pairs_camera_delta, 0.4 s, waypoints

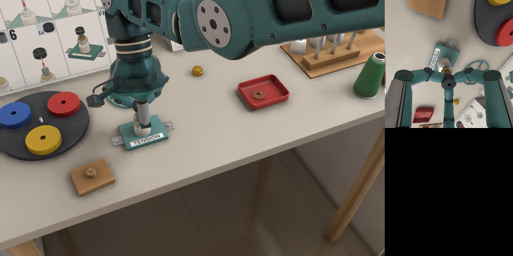R -105 -40 805, -7 48 87, -25 -85 45, 22, tips 0 -20 135, 16 9 136, -17 10 136. Camera 648, 1 -67 -74

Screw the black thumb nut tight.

position x=+2 y=-1 z=-1 rotation rx=-0.8 ry=+38.0 rz=+42.5 grip=-14 thumb thumb_x=+0 thumb_y=+7 thumb_z=-4 index index_x=-10 index_y=-7 index_z=-8 middle middle_x=+11 middle_y=-7 middle_z=-7
